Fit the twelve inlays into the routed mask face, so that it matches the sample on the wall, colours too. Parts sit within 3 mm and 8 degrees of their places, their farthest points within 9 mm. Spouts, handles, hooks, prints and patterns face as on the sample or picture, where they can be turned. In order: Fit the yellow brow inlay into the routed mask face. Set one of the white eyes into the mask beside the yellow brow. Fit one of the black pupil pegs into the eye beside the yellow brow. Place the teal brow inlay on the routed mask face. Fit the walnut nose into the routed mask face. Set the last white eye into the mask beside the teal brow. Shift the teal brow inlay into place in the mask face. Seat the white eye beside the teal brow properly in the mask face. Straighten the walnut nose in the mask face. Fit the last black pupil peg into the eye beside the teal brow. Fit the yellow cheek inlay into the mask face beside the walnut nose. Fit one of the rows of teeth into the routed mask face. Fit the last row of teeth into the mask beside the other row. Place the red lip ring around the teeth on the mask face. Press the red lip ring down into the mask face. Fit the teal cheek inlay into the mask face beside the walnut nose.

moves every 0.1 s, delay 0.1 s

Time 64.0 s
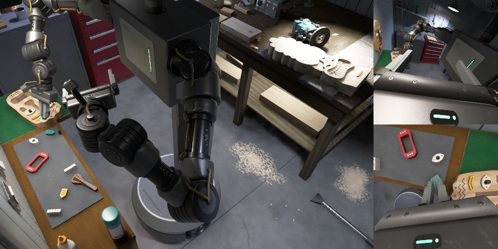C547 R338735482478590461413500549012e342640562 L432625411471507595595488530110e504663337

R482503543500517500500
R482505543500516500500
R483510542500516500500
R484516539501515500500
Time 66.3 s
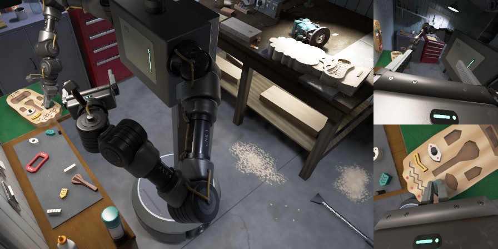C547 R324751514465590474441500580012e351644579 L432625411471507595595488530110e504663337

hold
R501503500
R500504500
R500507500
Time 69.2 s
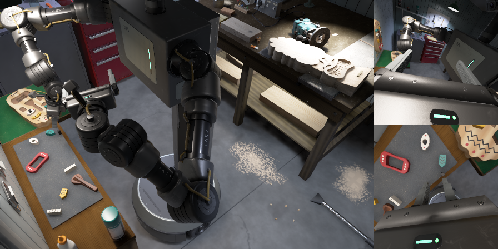C547 R356737469475597496486500599033e338639510 L432625411471507595595488530110e504663337

R535501450500515494500e523501442
R533502454500514494500e523498450
R530502456499513494500e523498457
R529502457499513495500e522501463
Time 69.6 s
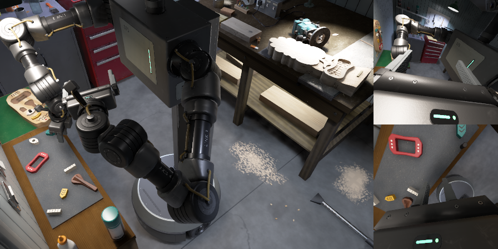C547 R369738449483598501506500600033e347638486 L432625411471507595595488530110e504663337

R530503457499513495500e523507466
R529504458499513495500e524509468
R529504458498512495500
R529506457498513495500
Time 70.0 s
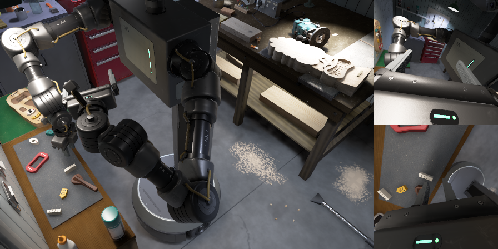C547 R381739432490599503524499597033e356640471 L432626411471507595595488530110e504663337

R530507456498513495500
R527510460498512496500
R522513467497509497500
R515515476498507498500
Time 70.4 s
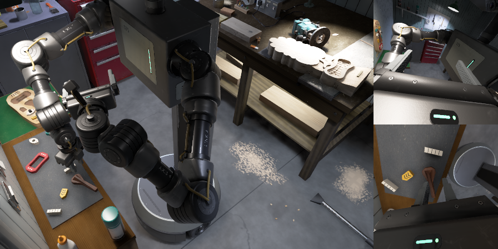C547 R391741417497600502539499592033e368645460 L432625411471507595595488530110e504663337

R510514485499505498500
R505510493
R502507497
R500504499499500500500
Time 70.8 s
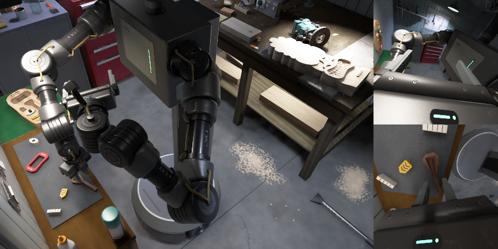C547 R398747407500600501548499588033e374651456 L432625411471507595595488530110e504663337

R500502499
R500501500
hold
hold
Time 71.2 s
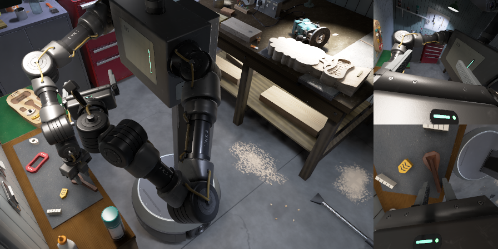C547 R398748407500600500548500588033e375651456 L432625411471507595595488530110e504663337

hold
R500505500
R499510500
R499515500500501500500
R499516500
